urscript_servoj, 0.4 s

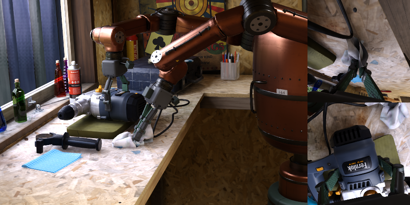R joints 92 68 -87 67 -76 86 -105, 657 -366 87, -2 -1 -100, 84 53 -2, 121. L joints 120 15 -122 67 -76 40 -113, 703 -130 37, 53 -10 -84, 17 98 0, 4. Torso joints 367. Camera 1493 1330 587, -49 -83 -25, -86 51 -3
servoj([1.6011, 1.1794, -1.5251, 1.1668, -1.3206, 1.4992, -1.8379]) # right
rq_move(31) # right
servoj([2.0983, 0.2658, -2.1254, 1.1724, -1.3328, 0.6964, -1.9799]) # left
rq_move(247) # left
set_torso([0.367])

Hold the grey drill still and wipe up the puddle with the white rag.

servoj([1.6075, 1.1849, -1.5185, 1.1938, -1.3184, 1.4872, -1.8164]) # right
rq_move(48) # right
servoj([2.1242, 0.4000, -2.1148, 1.2181, -1.2853, 0.7099, -2.1068]) # left
rq_move(255) # left
